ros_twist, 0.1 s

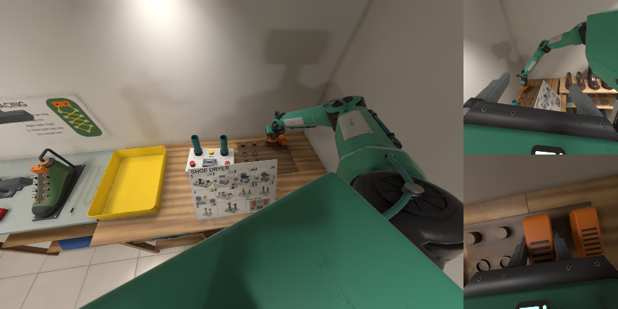R 662 -610 101, 32 -12 -94, -34 -94 1, 41. L 430 203 662, -10 -99 -11, -92 13 -37, 110. Base. Head -27 52. Camera 123 -35 857, 55 -28 -79, -46 -89 0

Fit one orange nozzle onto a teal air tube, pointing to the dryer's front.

right_twist: {linear: {x: 0.000, y: 0.000, z: 0.000}, angular: {x: 0.00, y: 0.00, z: 0.00}}
right_gripper: {position: 0.035}
left_twist: {linear: {x: 0.000, y: 0.000, z: 0.000}, angular: {x: 0.00, y: 0.00, z: 0.00}}
left_gripper: {position: 0.110}
cmd_vel: {linear: {x: 0.000, y: 0.000}, angular: {z: 0.00}}
head: {pan: 0.00, tilt: 0.00}
